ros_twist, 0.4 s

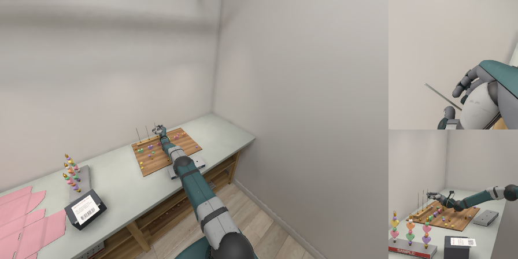R 957 48 120, 78 61 12, 62 -79 0, 10, tips 18 29 106, 18 65 107, 6 43 74. Base. Camera 20 135 717, 74 -35 -57, -43 -90 0

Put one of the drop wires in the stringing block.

twist: {linear: {x: 0.001, y: 0.001, z: 0.000}, angular: {x: 0.00, y: 0.00, z: 0.00}}
gripper: {position: 0.003}
thumb: {thumb_x: 0.000, thumb_y: 0.013, thumb_z: 0.001}
index: {index_x: 0.000, index_y: -0.013, index_z: 0.000}
middle: {middle_x: 0.000, middle_y: 0.000, middle_z: 0.000}
cmd_vel: {linear: {x: 0.000, y: 0.000}, angular: {z: 0.000}}
